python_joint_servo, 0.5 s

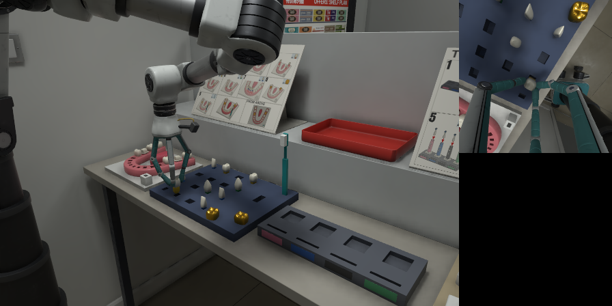R joints 51 68 -82 119 -118 73 80, 325 -258 46, 1 0 -100, -90 43 0, 16, tips 0 -29 201, 7 3 199, -6 3 199. Torso joints 500. Base. Camera -445 -721 466, 88 32 -36, 33 -94 -3
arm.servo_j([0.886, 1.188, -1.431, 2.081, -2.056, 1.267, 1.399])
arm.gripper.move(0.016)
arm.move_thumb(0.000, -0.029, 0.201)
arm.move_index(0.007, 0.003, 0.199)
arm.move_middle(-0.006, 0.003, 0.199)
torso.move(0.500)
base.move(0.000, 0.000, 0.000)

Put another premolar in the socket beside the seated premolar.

arm.servo_j([0.985, 0.934, -1.324, 2.009, -1.981, 1.510, 1.853])
arm.gripper.move(0.002)
arm.move_thumb(0.000, -0.022, 0.200)
arm.move_index(0.002, -0.003, 0.197)
arm.move_middle(-0.002, -0.001, 0.198)
